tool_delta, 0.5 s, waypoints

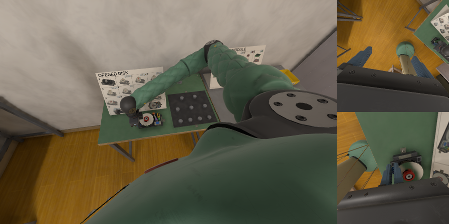R -189 698 345, 0 100 0, -15 0 99, 8. L -677 128 86, 0 100 0, 85 0 52, 110. Base. Head -32 58. Camera 769, 1 85 53, 100 -1 0

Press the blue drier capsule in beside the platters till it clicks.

R499500509500501500492 L500500500 B500500500 E501500
